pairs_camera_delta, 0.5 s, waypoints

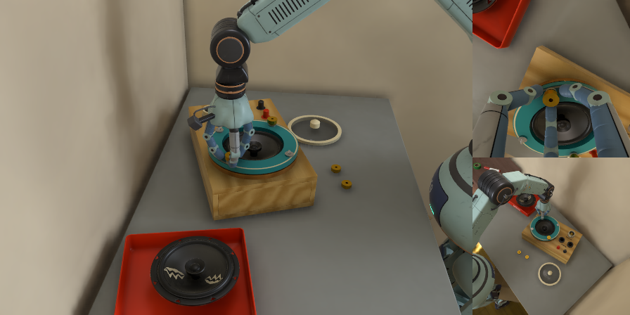R -12 -5 967, 0 82 58, -18 -57 80, 29, tips 0 -23 146, 20 11 147, -20 11 146. Base. Camera 688, 1 -82 -58

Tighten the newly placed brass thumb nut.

position x=+0 y=+0 z=+0 rotation rx=+0.4 ry=-55.4 rz=-38.9 grip=+1 thumb thumb_x=+0 thumb_y=+1 thumb_z=+0 index index_x=+0 index_y=+0 index_z=+0 middle middle_x=-1 middle_y=+1 middle_z=+0 | base forward=+0 left=+0 turn_left=+0.0
